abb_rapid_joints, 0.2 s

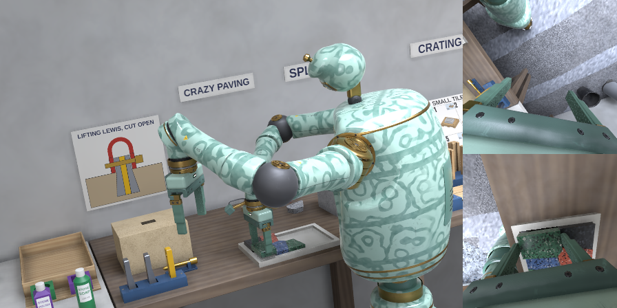R joints 95 15 -108 104 -124 86 22, 409 -21 847, 0 0 -100, 69 -72 0, 81. L joints 131 76 -101 106 154 -136 82, 416 422 1108, 0 0 -100, 0 100 0, 110. Torso joints 298. Base. Camera -194 1691 1608, 35 -90 -25, -94 -32 -14
T_ROB_R: MoveAbsJ [94.9,15.0,-108.0,103.6,-123.5,85.9,21.7], vmax, fine, tool0;
T_ROB_R: g_MoveTo 81.1;
T_ROB_L: MoveAbsJ [130.7,76.0,-101.2,105.6,154.0,-136.0,81.9], vmax, fine, tool0;
T_ROB_L: g_MoveTo 110.0;
Set_torso [297.8];
Set_base [0.0,0.0,0.0];

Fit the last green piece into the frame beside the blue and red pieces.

T_ROB_R: MoveAbsJ [94.5,15.0,-108.3,103.5,-123.8,85.7,21.8], vmax, fine, tool0;
T_ROB_R: g_MoveTo 71.1;
Set_base [-0.1,0.0,0.0];
